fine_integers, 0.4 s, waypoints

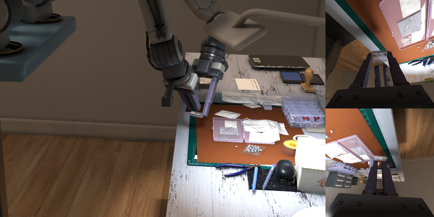R 744 -41 87, 28 60 -75, -90 43 0, 10. L 755 -16 64, -21 -45 -87, 91 -42 0, 38. Camera 745 -1398 583, -6 93 -35, 100 7 3
74424,-4052,8690,-13288,20967,5089,1018,75479,-1588,6355,23565,15000,-6302,3786

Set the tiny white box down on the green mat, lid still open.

71375,-11768,10336,-13325,20940,5098,5509,78022,-6068,5952,22979,15699,-6148,3515
